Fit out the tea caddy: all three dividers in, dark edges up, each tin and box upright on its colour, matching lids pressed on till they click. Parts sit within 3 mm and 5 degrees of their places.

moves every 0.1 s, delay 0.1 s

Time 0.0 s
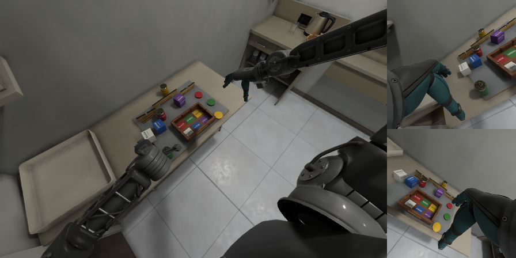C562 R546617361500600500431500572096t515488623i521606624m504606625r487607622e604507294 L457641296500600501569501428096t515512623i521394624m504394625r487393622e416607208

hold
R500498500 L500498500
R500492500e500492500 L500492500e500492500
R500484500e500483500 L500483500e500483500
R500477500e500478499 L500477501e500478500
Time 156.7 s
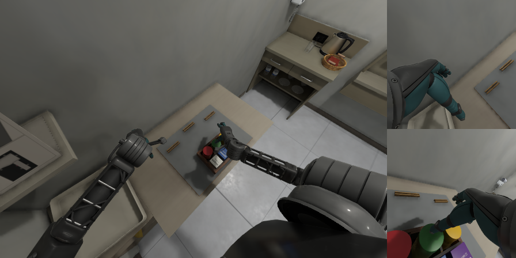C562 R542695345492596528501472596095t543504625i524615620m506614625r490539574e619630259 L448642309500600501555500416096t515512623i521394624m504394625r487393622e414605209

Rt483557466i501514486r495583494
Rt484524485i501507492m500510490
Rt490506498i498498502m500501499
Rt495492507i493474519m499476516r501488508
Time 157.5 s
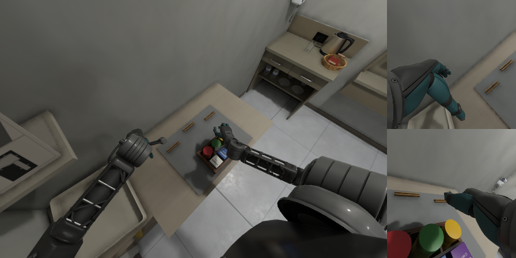C562 R542695345492596528501472596000t549579589i516583629m504571618r487576617e620630259 L448642309500600501555500416096t515512623i521394624m504394625r487393622e414605209

Rt483480493
Rt494493498i500496499r501499493
Rt497497498i500496499r500500495
R499506500i501496499r500501496
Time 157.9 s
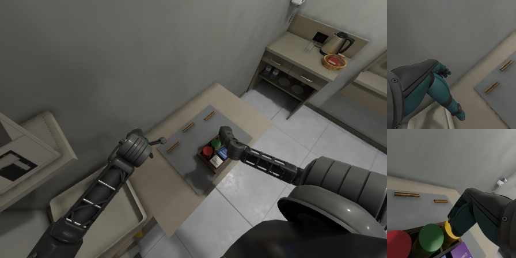C562 R542695345492596528501472596000t522546581i517552626m506544575r490539570e619630259 L448642309500600501555500416096t515512623i521394624m504394625r487393622e414605209

R498514500500499500500t499499499
R498516500
R499514500
R500511500e497502501
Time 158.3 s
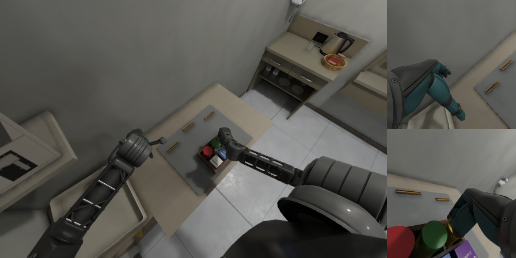C562 R542699345491596528500472596000t521544580i517549625m506543574r490540566e618632258 L448642309500600500555500416096t515512623i521394624m504394625r487393622e414605209

R500508500
R501504501
hold
R502500500
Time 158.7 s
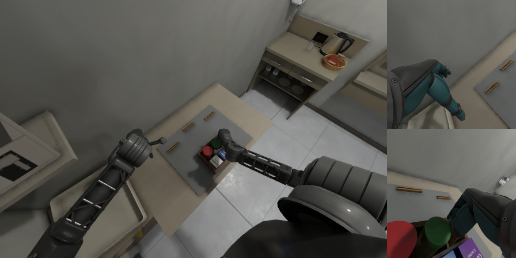C561 R542703345491596528500472596000t521544580i517548625m506543574r490540566e617632259 L448642309500600501555500416096t515512623i521394624m504394625r487393622e414605209

R503500500
R502500501
hold
hold
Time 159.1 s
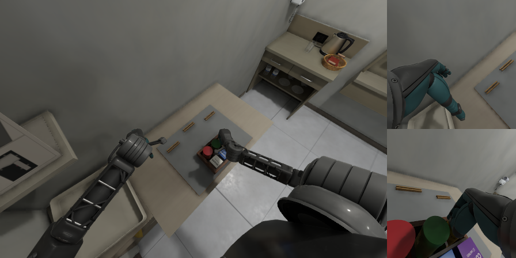C562 R543703346491596527500472596000t521544580i518548625m506543574r490540566e617632259 L448642309500600501555500416096t515512623i521394624m504394625r487393622e414605209

hold
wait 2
R504493495
R509487489
R517492479
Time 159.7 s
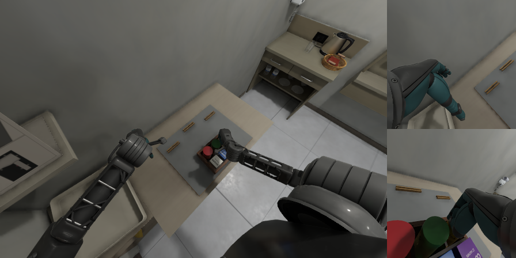C561 R543702345491596528500472596000t521544580i518548625m506543574r490540566e618631258 L448642309500600501555501416096t515512623i521394624m504394625r487393622e414605209

R521500473e516485478
R516510478e509491483
R508516489e499500490
R502513496
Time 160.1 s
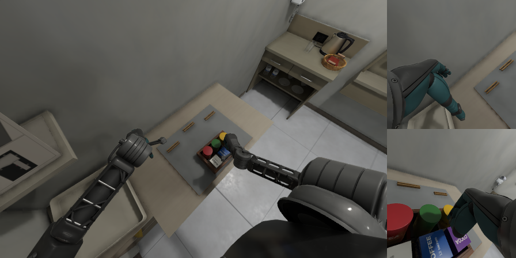C562 R551701336492596527500472596000t521544580i518548625m506543574r490540566e624626250 L448642308500600500555500416096t515512623i521394624m504394625r487393622e414605209

R501505499
hold
hold
hold
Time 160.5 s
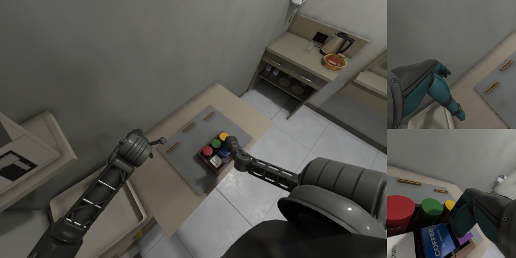C562 R551705334491596528500472596000t521544580i518548625m506543574r490540566e623627249 L448642309500600501555500416096t515512623i521394624m504394625r487393622e414605209

hold
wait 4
R500501500
R499504500
R499505500
